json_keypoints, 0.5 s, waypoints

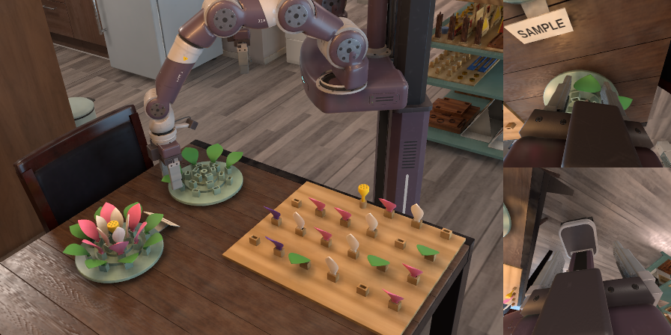R 323 -137 211, 0 0 -100, 0 -100 0, 94. L 522 272 62, -1 -1 -100, 49 -87 0, 57. Base. Camera 239 1498 872, 5 -84 -54, -100 -1 -7
{"right": {"points": [322.9, -136.9, 331.5, 322.7, -80.0, 211.4, 322.7, -194.0, 211.5]}, "left": {"points": [523.8, 272.9, 182.1, 541.4, 238.5, 62.1, 503.5, 306.0, 62.1]}, "base": [0.0, 0.0, 0.000]}

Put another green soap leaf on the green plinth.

{"left": {"points": [521.9, 275.7, 208.3, 539.4, 241.2, 88.3, 501.5, 308.7, 88.3]}, "base": [0.1, -0.1, 0.000]}
